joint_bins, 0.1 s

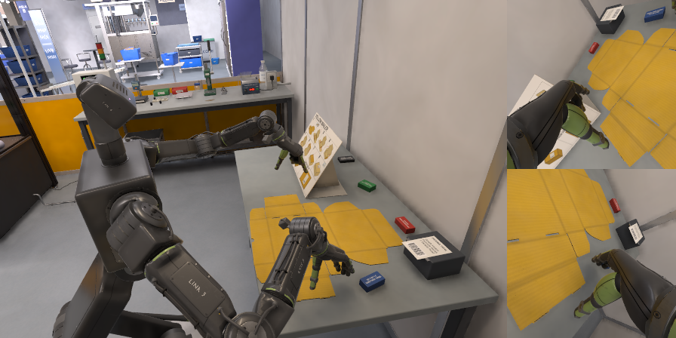R joints 41 57 -45 109 47 -76 26, 488 -308 843, -11 -17 -98, 97 19 -14, 96, tips 15 -12 123, 21 106 124, 4 106 125, -13 107 122, -28 104 102. L joints 73 22 -52 74 58 -82 1, 621 105 974, -1 11 -99, -79 61 8, 72, tips 15 12 123, 16 -105 124, 6 -43 75, -10 -40 66, -21 -39 60. Torso joints 386. Base. Camera 95 -776 1530, 33 82 -47, 91 -42 -8

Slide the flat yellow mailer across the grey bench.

128 128 128 128 128 128 128 255 128 128 128 128 128 128 128 128 128 128 128 128 128 128 128 125 124 127 115 133 136 106 190 128 128 128 128 128 128 128 128 128 128 128 128 128 128 128 128 128 128 128
